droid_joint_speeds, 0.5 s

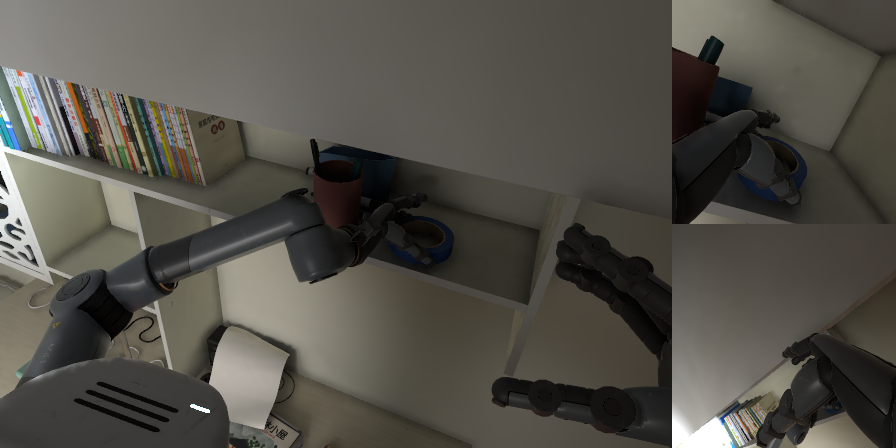R joints 38 60 52 126 -79 72 -93, 269 -199 277, 19 98 2, 89 -18 41, 96, tips 17 -13 122, 29 106 124, 6 107 125, -18 107 121. L joints 75 52 -44 97 -139 49 -71, 672 -42 34, 45 -79 -41, -89 -38 -24, 96, tips 10 -4 125, 31 -127 112, 6 -137 115, -20 -122 114. Torso joints 872. Camera -1 -154 496, 77 32 -56, 41 -91 5

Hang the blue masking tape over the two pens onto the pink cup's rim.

[0.00, 0.00, 0.01, 0.00, 0.00, 0.00, 0.00, 0.00, 0.000, 0.000, 0.000, 0.000, 0.000, 0.000, 0.000, 0.000, 0.000, 0.000, 0.000, 0.000, 0.24, -0.07, 0.05, 0.03, 0.10, 0.28, 0.03, 0.00, 0.000, 0.000, 0.000, 0.000, 0.000, 0.000, 0.000, 0.000, 0.000, 0.000, 0.000, 0.000, 0.000]
